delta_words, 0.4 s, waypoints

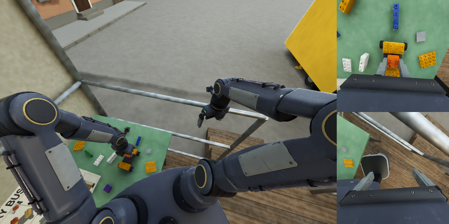R 212 510 340, 0 100 0, 94 0 34, 110. L -244 723 250, 0 100 0, 96 0 -28, 31. Base. Camera 804, 0 79 62, 100 0 0

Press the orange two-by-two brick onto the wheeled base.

R right 0 tipaway 0 L left 1 down 3 near 1 tipaway 0 close 30 B500500500
